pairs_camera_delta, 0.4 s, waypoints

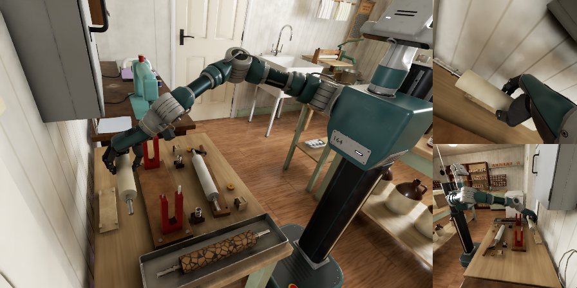R -275 72 642, -27 84 46, -87 -1 -49, 37, tips 15 21 124, 24 72 125, 6 73 125, -10 43 56, -22 42 51. Base. Camera 1339, 10 -83 -55

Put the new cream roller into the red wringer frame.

position x=+90 y=-64 z=-5 rotation rx=+4.1 ry=+4.8 rz=-7.2 grip=-14 thumb thumb_x=+3 thumb_y=+38 thumb_z=-14 index index_x=-2 index_y=-20 index_z=-5 middle middle_x=+0 middle_y=-19 middle_z=-8 ring ring_x=+0 ring_y=+0 ring_z=+1 little little_x=+0 little_y=+0 little_z=+0 | base forward=+0 left=+0 turn_left=+0.0
